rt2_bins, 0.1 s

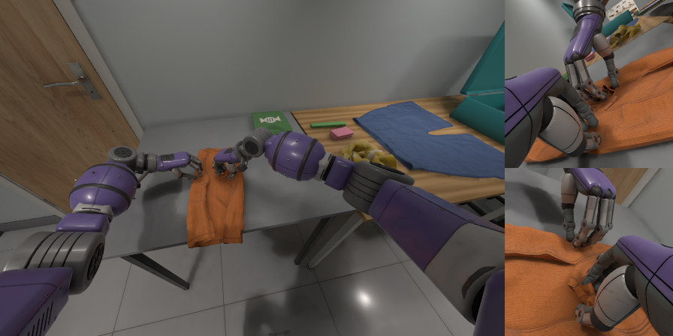R 597 2 803, 1 10 -99, 64 76 9, 25, tips 16 30 123, 21 69 124, 4 72 124, -13 69 122. L 615 109 805, 6 -43 -90, -23 87 -44, 8, tips 15 -36 124, 21 -58 125, 4 -59 125, -12 -59 122. Base. Head -11 47. Camera 174 -16 1283, 67 -14 -73, -20 -98 0

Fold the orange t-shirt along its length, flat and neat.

0 128 128 128 128 128 128 205 128 128 128 128 128 128 128 127 128 128 127 128 128 128 128 128 128 128 229 128 128 128 128 127 128 128 127 128 128 126 128 128 128 128 128 128
